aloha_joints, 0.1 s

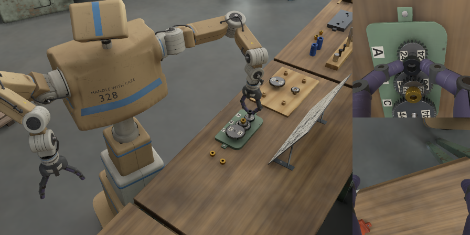R joints -26 142 21 126 -49 26 68, 316 -354 237, 0 0 -100, 0 100 0, 126, tips 0 -74 146, 0 74 147. L joints 104 89 -119 104 -75 -3 -55, 245 546 77, -1 0 -100, 93 37 -1, 19, tips 0 19 145, 0 -17 145. Torso joints 551. Base. Camera 1239 -347 1308, -65 33 -69, 50 86 -6
[1.810, 1.559, -2.070, 1.810, -1.309, -0.061, -0.951, 0.15, 0.000, 0.019, 0.145, 0.000, -0.017, 0.145, -0.462, 2.475, 0.372, 2.199, -0.851, 0.449, 1.194, 1.00, 0.000, -0.074, 0.146, 0.000, 0.074, 0.147, 0.551, 0.000, 0.000, 0.000]

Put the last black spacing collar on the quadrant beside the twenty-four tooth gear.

[1.800, 1.551, -2.077, 1.804, -1.291, -0.061, -0.950, 0.03, 0.000, 0.007, 0.141, 0.000, -0.001, 0.139, -0.462, 2.475, 0.371, 2.199, -0.851, 0.449, 1.194, 1.00, 0.000, -0.074, 0.146, 0.000, 0.074, 0.147, 0.551, 0.000, 0.000, 0.000]
